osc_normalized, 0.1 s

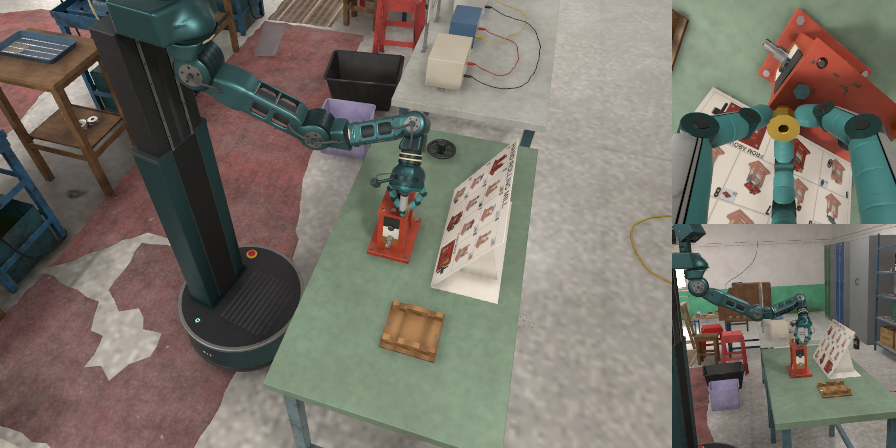R 646 92 205, 0 1 -100, -25 97 1, 22, tips 0 -20 151, 17 10 151, -16 9 152. Base. Camera 959 -838 1233, -33 57 -75, 88 48 -2

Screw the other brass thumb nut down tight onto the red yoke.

[0.000, 0.000, 0.000, 0.000, 0.000, 0.000, 0.70, 0.000, -0.013, 0.000, 0.012, 0.006, 0.000, -0.014, 0.007, 0.000, 0.000, 0.000, 0.000]
